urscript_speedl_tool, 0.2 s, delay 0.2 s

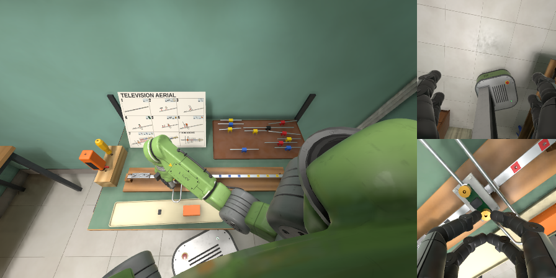R -165 691 257, -4 100 -5, 79 0 -61, 11, tips 19 -14 146, 18 13 146, -18 6 144, -18 -7 144. L -484 639 -311, 0 100 0, -15 0 99, 126, tips 18 74 147, 18 -74 147, -18 -74 147, -18 74 147. Base. Head -25 55. Camera 773, 0 82 57, 100 0 0

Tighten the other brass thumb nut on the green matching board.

speedl(in_tool([0.012, 0.031, -0.004, -0.12, 0.00, -1.93]), a=5) # right
rq_move(224) # right
set_thumb([0.000, -0.008, 0.000]) # right
set_index([0.000, 0.010, 0.001]) # right
set_middle([0.000, 0.007, 0.000]) # right
set_ring([0.000, -0.008, 0.000]) # right
speedl(in_tool([0.000, 0.000, 0.000, 0.00, 0.00, 0.00]), a=5) # left
rq_move(0) # left
set_thumb([0.000, 0.000, 0.000]) # left
set_index([0.000, 0.000, 0.000]) # left
set_middle([0.000, 0.000, 0.000]) # left
set_ring([0.000, 0.000, 0.000]) # left
set_base([0.000, 0.000, 0.00])
set_head([0.00, 0.00])
